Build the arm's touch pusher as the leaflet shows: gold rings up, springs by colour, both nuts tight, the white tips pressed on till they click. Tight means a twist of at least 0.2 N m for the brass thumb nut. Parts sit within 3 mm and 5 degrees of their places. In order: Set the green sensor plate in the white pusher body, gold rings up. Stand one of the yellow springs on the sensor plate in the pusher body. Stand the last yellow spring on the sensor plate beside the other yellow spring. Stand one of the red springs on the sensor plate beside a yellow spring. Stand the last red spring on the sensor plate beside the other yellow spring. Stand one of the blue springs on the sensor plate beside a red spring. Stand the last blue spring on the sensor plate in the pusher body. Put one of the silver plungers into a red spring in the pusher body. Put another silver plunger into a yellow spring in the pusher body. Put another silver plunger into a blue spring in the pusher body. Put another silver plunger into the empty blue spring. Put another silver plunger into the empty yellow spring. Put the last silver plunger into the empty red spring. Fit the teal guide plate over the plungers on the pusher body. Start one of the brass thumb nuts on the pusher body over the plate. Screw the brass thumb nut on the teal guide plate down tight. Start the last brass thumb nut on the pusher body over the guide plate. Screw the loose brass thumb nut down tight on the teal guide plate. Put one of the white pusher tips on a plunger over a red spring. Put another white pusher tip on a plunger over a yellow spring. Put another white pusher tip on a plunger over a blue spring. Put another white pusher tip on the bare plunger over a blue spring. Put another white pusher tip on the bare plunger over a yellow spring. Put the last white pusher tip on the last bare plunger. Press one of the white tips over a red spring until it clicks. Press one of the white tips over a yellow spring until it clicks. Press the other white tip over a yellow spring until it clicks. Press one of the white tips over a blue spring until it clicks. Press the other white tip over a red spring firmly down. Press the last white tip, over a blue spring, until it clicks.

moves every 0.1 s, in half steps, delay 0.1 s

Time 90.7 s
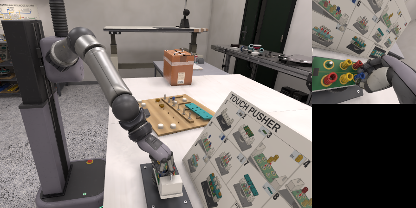C523 R504596360503600504585499447008t513530604i520551604m505551604r492536546e437517417

Re475508477
Rm500499500e476510479
Re476510481
Rt500504499i500499500e479510484
Rt500501500i500499500m500499500
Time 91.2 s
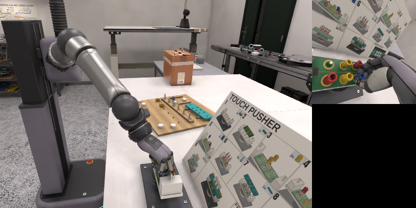C523 R504596360503600504585499447009t513530604i520551604m505551604r492536546e432518413

Rt500499500i500501500m500501500
Rt500498500i500502500m500502500
hold
hold
Ri500502500m500502500
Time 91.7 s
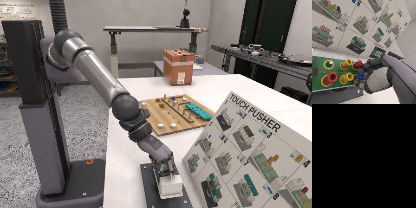C523 R504596360503600504585499447012t512528604i520552605m505552604r492536546e431519413

Rm500503500
R500492500
R500478500
R501454504m500503501
R501428515500498500500i500499500
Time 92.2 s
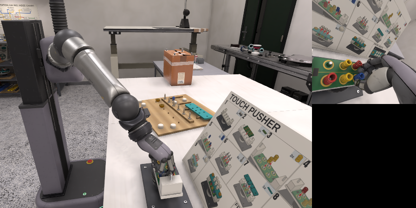C523 R504594360503600504585499447014t512528604i520554604m505554604r492536546e431517413

R503418539500494500500m500499500
R507430574498490501500t500498500m500499500r500499504
R511454604499486503500t500497501i500501501m500500501r500498506
R514478622499482503500t500497501r500498507
R516492630500480500500
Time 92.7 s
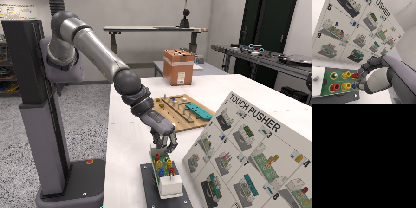C523 R506580373503600503588499453016t512525604i520554605m505555605r492534551e429501421

R517498632500480500500t500499500i500501500r500500503
R517498632500480500500
R517498632500480500500
R515500633501480502500
R515500633501480502500
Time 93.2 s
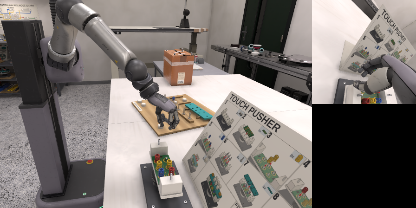C523 R509580403502600503595499467018t512524605i520555605m505555605r492534555e431491432

R517500632500480500500
R517502632500480500500
R516504630500480500500
R516506630500480500500
R516508630498480501500
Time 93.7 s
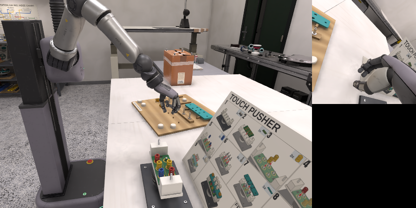C523 R513581432501600502598499482019t512524605i520555605m505555605r492534555e436487445

R515508633498480501500
R515510633500480500500
R515512633500480500500
R516514630500480500500
R516514630500480500500
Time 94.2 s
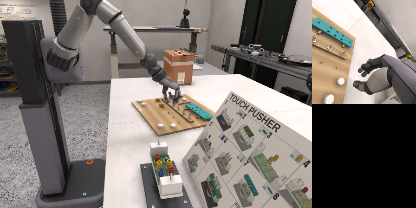C523 R517583462501600502600500498019t512524605i520555605m505555605r492534555e442486462

R516516630500480500500
R516518630500482500500
R516520630500482500500
R514522631500480500500
R514522629499480498500
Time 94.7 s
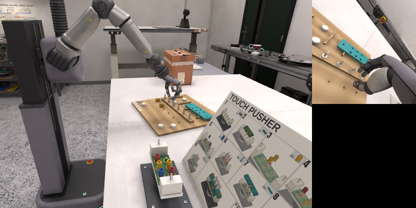C523 R521587491500600501599500512019t512524605i520555605m505555605r492534555e447491479

R514522629499480498500
R516520628499480498500
R514520631500480500500
R515522626500482500500
R514522622500482500500
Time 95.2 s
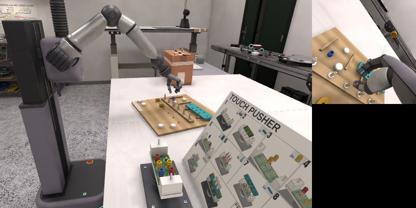C523 R524592519500600500596500528019t512524605i520555605m505555605r492534555e449501495

R511524604500484500500
R507530574
R504530541501494497500
R500520517
hold
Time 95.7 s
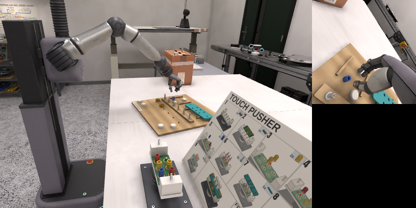C523 R526599538500600500593500536019t512524605i520555605m505555605r492534555e451511503

hold
R498498501500500500500
hold
hold
R500522500t500496500i500503500m500504500
R503542501
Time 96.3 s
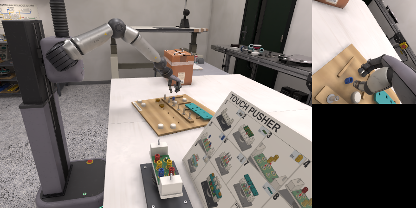C523 R526600538500600500593500537019t512524605i520555605m505555605r492534555e451511504

R503554501m500503500
R501548502
R498532501
R498514501500500500500
hold
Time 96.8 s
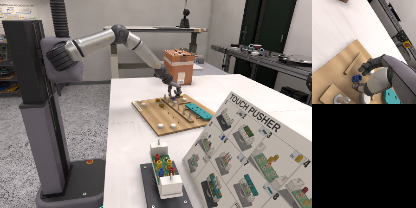C523 R527610538500600500593500537026t512520605i520558605m505559605r492534555e454518505

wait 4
R497498499
hold
R497498499
hold
hold
Rt501506500i500495500m500495500
hold
Rt500506500i500495500m500495500
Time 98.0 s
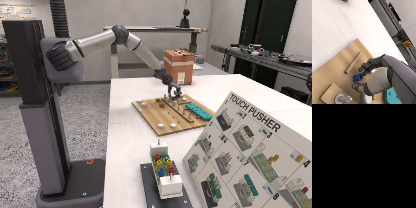C523 R527610538500600500593500537021t512523605i520556605m505556605r492534555e454518504

Rm500497500
Rt500504499i499497499m500498499
Rt500502500i500497500m500497500
Rt500503499m500498499
Rt501507498i499497499m500497499r500500498
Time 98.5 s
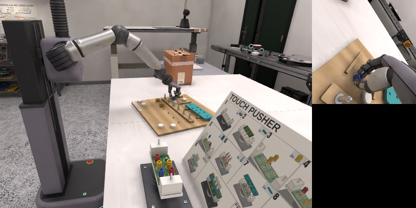C523 R527610538500600500593500537011t512527604i520552605m505551605r492534555e454518504

R498490501t501504499i499498499m500499500
R498474501t501504499i499497499m500498500r500500497
R497454491500502500500t501505499i500496499
R494436470500504500500m500498499r500500498
R492434441500510500500t500505499r500501498
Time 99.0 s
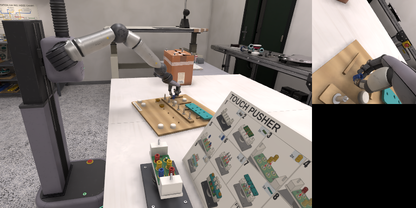C523 R526605537500600500593500536009t513529604i520551605m505550605r492534552e452512503

R488446411500514500500
R485460391500518500500
R483468381498520501500
R484470378498520501500
R483470379500520500500
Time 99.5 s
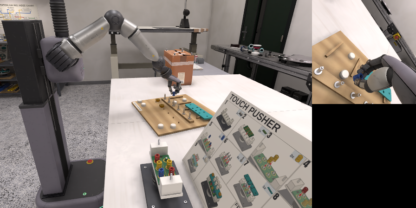C523 R524594515500600500597500524009t512529604i520551605m505550605r492535550e449499491

R482470377500520500500
R482470377500520500500
R484470376498522501500
R484472378498522501500
R483474379498520501500t501504499i499497499m500499500
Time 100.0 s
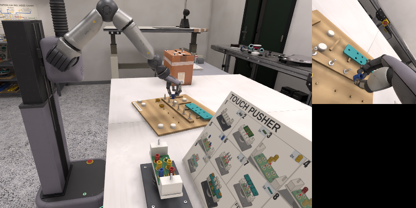C523 R521588487500600500600500508009t512529604i520551605m505550605r492535550e446490476

R483476379500520500500
R482478377500520500500
R484482376500522500500
R484484376498522501500
R484486376498522501500
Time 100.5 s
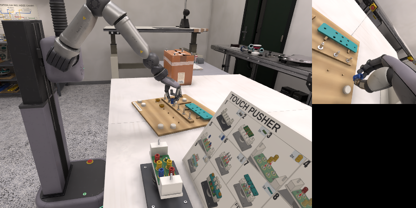C523 R518583459500600500600500492009t513529604i520551605m505550605r492535550e442486461

R482486377500520500500
R482488377500520500500
R484490376500520500500
R484492376498522501500t501505499i499496499m500498499
R484494376498522501500r500500499
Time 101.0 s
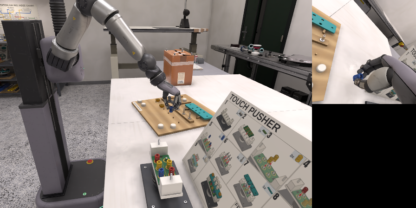C523 R514581431500600501597500476009t513529604i520551605m505550605r492535550e438487447

R481496375498522501500
R483498374500522500500m500499499
R483498374500522500500t500504498i500497499
R484498376499520498500t500503499i500498499r500500501
R484498376497520499500
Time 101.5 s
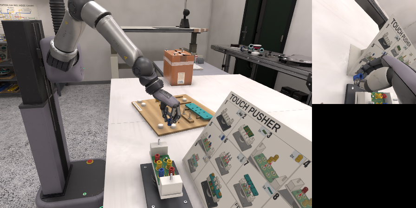C523 R511581402500600501592500460009t513528604i520551605m505550604r492535549e435493435

R484506383497520499500t501507498i499496499m500498500
R483520393498518501500t501508498i499495499r500501499
R488536417500514500500m500498499r500501498
R493546450500510500500m500497499
R496540478r500500498
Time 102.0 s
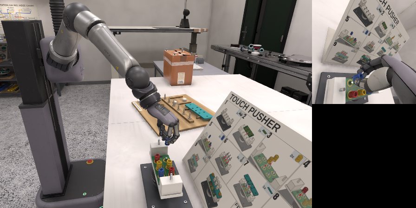C523 R508585378500600501586500448009t513529604i520551605m505550605r492536549e436503425

R498522494t501506498m500498499r500500499
Rt501505499i499496499
R499500503t500504499i499497499m500499500r500500501
Rr500500502
Rt500504499r500499502
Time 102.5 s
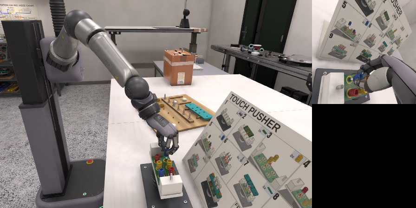C523 R508590376500600500585500447009t513528604i520551605m505550605r492536548e437505424

Rt501503499m500499499r500499502
Rt501502499i500498499m500500499r500499502
R499498504r500500502
Rt500505499i500497499m500499500
Rt501508498i499495499m500497499r500500499
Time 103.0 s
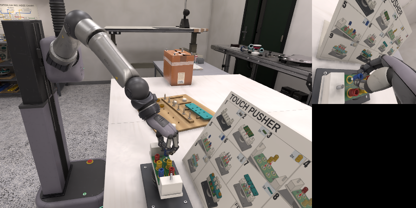C523 R508590377500600500585500447010t513528604i520551605m505550604r492535551e437505424

Rt501508498r500500498
Rt501508498
Rr500501498
Rt501506498
R501508502t500505499i499496499m500498500
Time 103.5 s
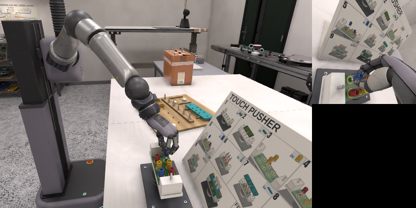C523 R508590377500600500585500447008t513529604i520551606m505550604r492535549e437505424

R501518502t500504499m500499500
R501526502t500504499i499497499r500500501
R498526501t501503499
R498516501t501502499i500498499m500500499r500499502
Rr500499502
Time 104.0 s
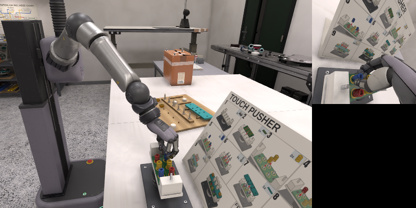C523 R508595377500600501585500447010t513528605i520551606m505550605r492536549e438508423

Rt500503499r500499503
Rt500507498i499496499m500498500r500500501
Rt501509498i499495499r500501499
Rt501506499i499497499r500500498
Rt500501500i500499500m500500499r500499500
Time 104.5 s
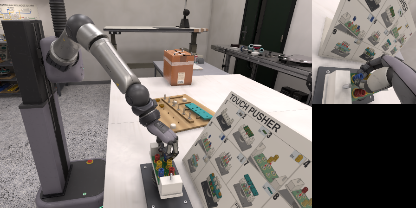C523 R508595377500600500585500447009t513529604i520550605m505550605r492535551e438508423

Rt500498500i500501500m500501499r500499501
Rt500497500i500502500m500503500
Rt500497500i500503500m500503500
hold
Rt500498500i500502500m500502500r500500502
Rm500502501r500500503
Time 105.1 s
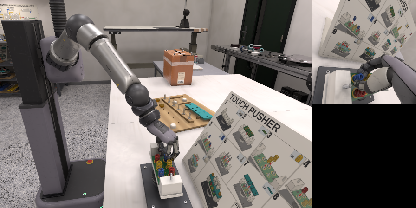C523 R508595377500600500585500447016t512525605i520554606m505553604r492534552e438508423

Rr500500503
hold
R499494503r500500501
R499478503r500500501
R499460503
R501450502
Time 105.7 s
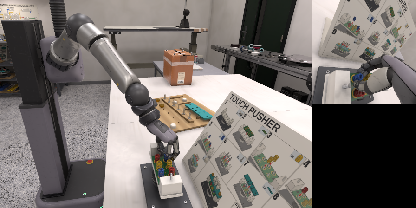C523 R508593377500600501585500447018t512524604i520555606m506555605r492534555e437506424

R499456503
R498472501
hold
hold
hold
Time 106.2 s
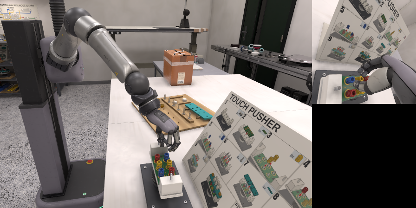C523 R508586377500600500585500447018t512524604i520555606m506555605r492534555e436503425

R499498503
hold
Rt500496501i499506501m499498498
Rt500486502i498517502m499487488
Rt500474501i497526501m499483474
Rt501471498i495527497m500486464
Rt501479497i495517496
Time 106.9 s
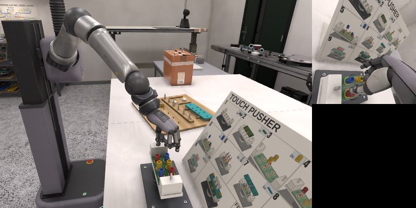C523 R508586377500600500585500447046t512500606i517581607m504537578r492534555e436503425

Rt500489497i495508497m501500485
Ri498505498m501501494
hold
Rm500500499
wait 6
R499482503t500504501i499498501
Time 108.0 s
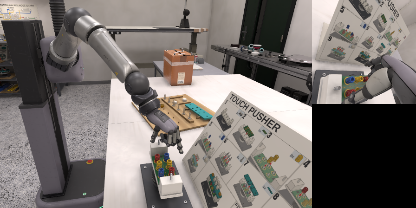C523 R508586377500600500585500447060t512489603i513587605m505537563r492534555e436503425

R500466506t500515502i499489501
R507452525t500516501i500488500
R517450549t500513500i500489500
R529470581500498500500t500510500i500490500
R537496604t500513500i500488500
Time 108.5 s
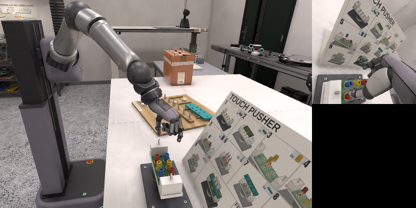C523 R511578384500600500585500447034t512507605i512571606m505537563r492534555e437497432

R540516619t500513500i500489500
R541520623500498500500t500510500i500488500
R541522623t500507500i500494500
R542520623500496500500t500503500i500495500
R542522623t500501499i500496499
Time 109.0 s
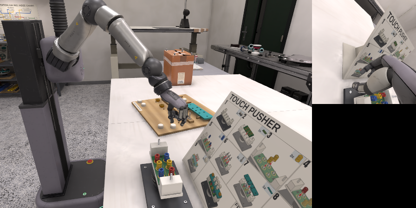C523 R520582411500600500586500449013t513522605i513557606m505537562r492534555e446494450

R542522623t501505498i501492498m500500498r500500499
R543522623500498500500t500501500i500499500m500499500r500499500
R543520621i500502501m500500501r500500501
R542520623500496500500m500500501r500500501
R541520621
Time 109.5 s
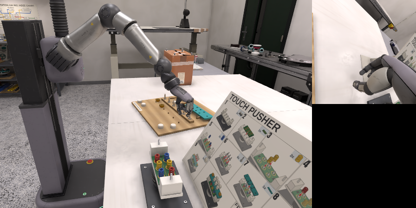C523 R530588438500600500587500450010t513523604i513555606m505536563r492534556e454499472

R541520621
R541522621499498498500
R540520618
R534520609500498500500
R525526582502498499500
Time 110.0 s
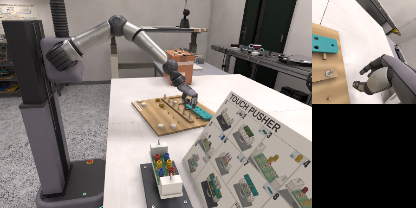C523 R539593465500600500587500451011t513523605i513555606m505537563r492534556e456509491

R517534553
R507526525
hold
hold
R498498501
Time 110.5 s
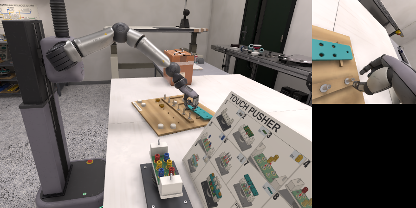C523 R541598472500600501588500452011t513523605i513555606m505537562r492534556e457515495

hold
R498502501
R498520501498498501500
R498542501
R500552500
R500548500
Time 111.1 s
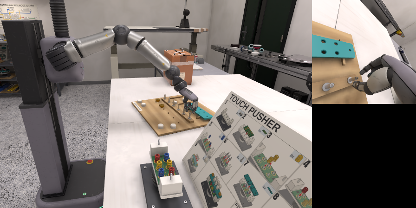C523 R541604472500600500588500453011t513523605i513555606m505537562r492534556e459519495

R498530501
hold
hold
hold
R498500501
hold
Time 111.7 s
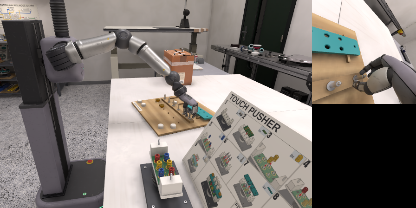C523 R541608471500600500588500453011t513523605i513555606m505537562r492534556e460522495

Rt500506500i500494500
hold
Rt500506500i501493500
Rt500505500i501493500
Rt500505500i501493500
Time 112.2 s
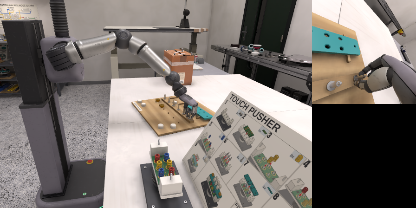C523 R541608471500600500588500453002t513529605i513549606m505537562r492534556e460522495

hold
Rt500504498i501493497m500500499r500500499
Rm500500497r500500497
R498490501
R498474501i500496499m500500497
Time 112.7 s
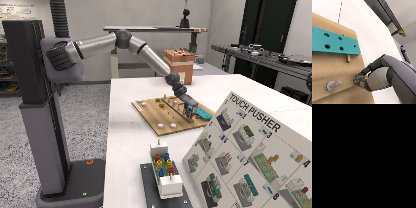C523 R541608471500600500588500453000t512529605i514546605m505537561r492534554e460522495

R494452494t501505499r500500498
R488430479
R476424451500502500500
R464430423
R455442403500502500500
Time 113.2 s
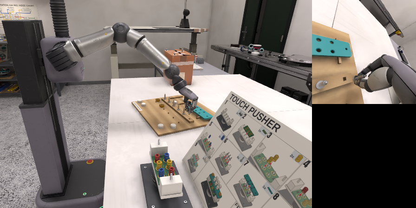C523 R539596466500600500588500452000t512529605i513546606m505537558r492534552e457510490

R452446394500502500500
R451450392
R451450390500502500500
R451454390
R450456388500502500500
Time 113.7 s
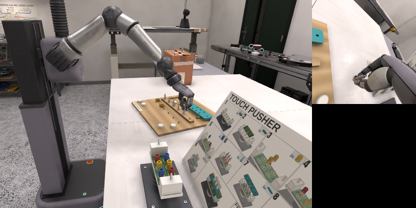C523 R529585442500600500587500451000t512529605i513546606m505537558r492534552e451495472

R450462388500502500500
R447468387500504500500
R447474387
R449480385
R448486383498502501500
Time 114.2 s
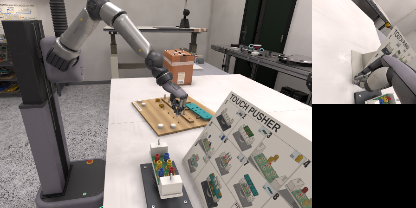C523 R518577416500600500586500449000t512529605i513546606m505537558r492534552e442489451

R448492383498502501500
R448494383498504501500
R448496383
R450506388
R454520400500502500500
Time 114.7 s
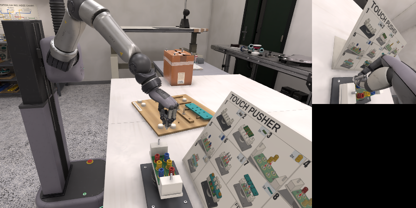C523 R507576389500600500585500448000t512529605i513546606m505537558r492534552e433492432

R464536422
R479546452
R490540478
R496522495
hold
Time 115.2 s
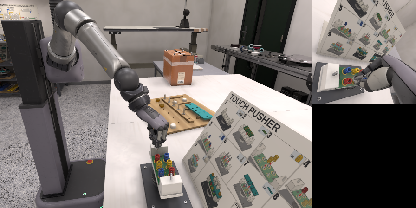C523 R501584375500600500585500447000t512529605i513546606m505537558r492534552e430499423

R499500503
hold
Rt502505498m500500499r500501499
R501504502
R501512502
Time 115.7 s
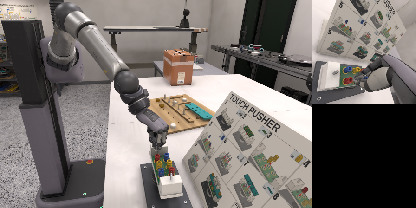C523 R501585375500600500585500447000t513530604i513546606m505537558r492535551e431500423

R501520502
R501524502
R501520502
hold
hold
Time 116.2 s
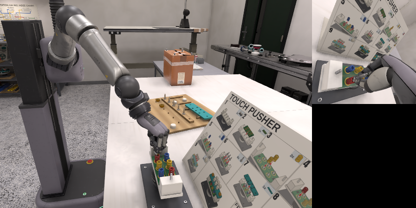C523 R501588375501600500585499447000t513531603i513547606m505537558r492535551e432502422

Rt500503500i501494498
hold
hold
R499492503
R499478503
